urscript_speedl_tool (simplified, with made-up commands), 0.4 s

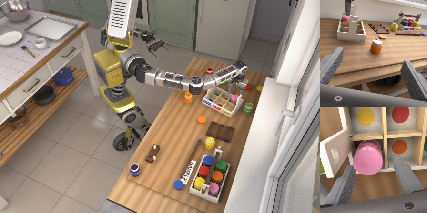R 414 1213 1201, 1 100 -1, -85 1 52, 58. L -28 1124 1522, 59 17 -79, -80 0 -60, 90. Base. Camera 1328, -3 74 67, 100 4 0

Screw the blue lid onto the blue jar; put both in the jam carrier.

right: speedl(in_tool([0.078, 0.098, -0.182, -0.01, -0.01, -0.85]), a=5)
right: rq_move(93)
left: speedl(in_tool([0.000, 0.000, 0.000, 0.00, 0.00, 0.00]), a=5)
left: rq_move(47)
set_base([0.000, 0.000, 0.000])
